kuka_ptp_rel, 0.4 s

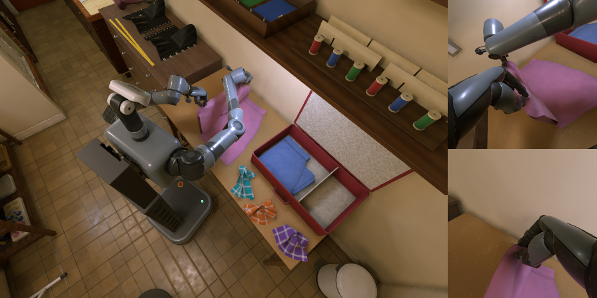R joints 70 18 -56 54 40 -58 69, 786 4 186, 7 28 -96, 98 -20 1, 0, tips 16 33 123, 24 48 124, 6 48 122, -14 43 56. L joints 36 36 -37 143 36 -107 58, 439 40 274, -4 -6 -100, -96 28 2, 0, tips 14 -44 121, 24 -55 124, 6 -45 63, -14 -42 57. Torso joints 660. Base. Camera -113 -524 1218, 38 28 -88, 60 -80 0

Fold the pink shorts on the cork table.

R: PTP_REL {A1 1.76, A2 -1.85, A3 -0.50, A4 -2.72, A5 0.46, A6 -0.74, A7 -0.62}
L: PTP_REL {A1 -1.92, A2 0.77, A3 3.63, A4 0.56, A5 1.97, A6 0.37, A7 -0.92}
SET_base({forward 0.0, left 0.0, turn_left 0.04})
